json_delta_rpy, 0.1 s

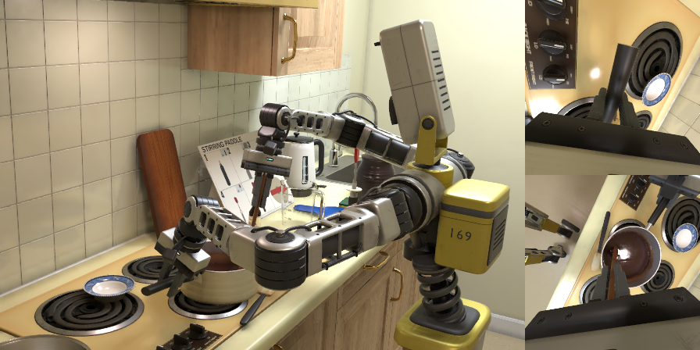R 396 154 241, 2 25 -97, 70 69 19, 9. L 465 402 93, 41 4 -91, 91 2 41, 23. Base. Camera -375 1341 673, 52 -81 -25, -83 -55 4

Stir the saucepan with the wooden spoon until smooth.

{"right": {"position": {"x": 8.7, "y": 11.2, "z": -1.4}, "rotation": {"roll": 0.9, "pitch": -0.9, "yaw": -0.1}, "grip": 0.00}, "left": {"grip": 0.16}}
